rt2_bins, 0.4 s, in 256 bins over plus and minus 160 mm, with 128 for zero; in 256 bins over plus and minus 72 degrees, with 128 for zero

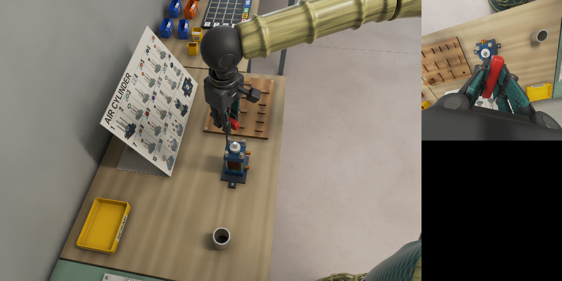R 660 -152 276, -1 0 -100, 20 98 0, 16. Base. Camera 403 275 921, 33 -46 -83, -86 -51 -7

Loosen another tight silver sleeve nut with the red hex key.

0 128 131 124 128 128 44 255 128 128 128
